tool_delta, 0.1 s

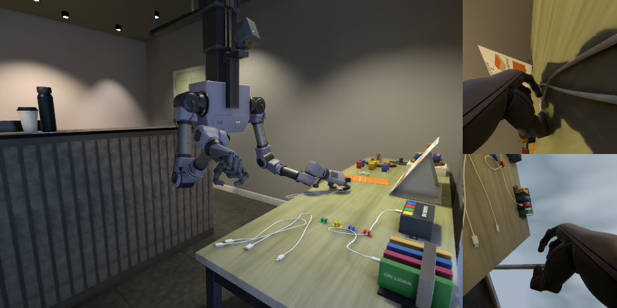R -9 209 679, -10 73 -67, 93 -18 -33, 16, tips 15 25 108, 23 68 109, 5 44 74, -11 40 66, -27 38 59. L 618 412 1284, 48 66 58, -83 14 53, 18, tips 16 -24 108, 23 -70 110, 5 -44 74, -11 -40 66, -27 -37 59. Base. Camera 1239, 0 16 99, 100 0 0

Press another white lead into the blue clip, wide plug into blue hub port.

R500500500500500500499t500500500i500500500m500499500r500500500l500500500 L501501501499500501499t500500500i500502499m500500500r500500500l500500500 B500500500
